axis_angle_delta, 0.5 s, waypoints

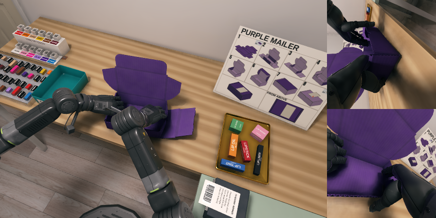R 500 -71 55, 4 -1 -100, 97 -22 4, 96, tips 15 -12 123, 21 104 125, 4 107 126, -13 106 121, -28 103 103. L 535 101 27, 61 7 -79, -11 99 0, 10, tips 14 -38 121, 21 -63 125, 4 -62 124, -12 -61 122, -28 -63 109. Base. Camera 132 -253 754, 54 18 -83, 34 -94 2

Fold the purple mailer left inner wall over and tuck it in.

right position: 0.0 0.0 0.0; thumb: 0.0 0.0 0.0; index: 0.0 0.2 -0.1; middle: 0.0 0.0 0.0; ring: 0.0 0.0 0.1; little: 0.0 0.1 -0.1
left position: 0.0 0.0 0.0; gripper: 0.0; thumb: 0.5 -2.3 -0.9; index: -0.1 2.1 -0.8; middle: 0.0 1.1 -0.4; ring: 0.0 0.5 -0.2; little: 0.0 0.3 0.0
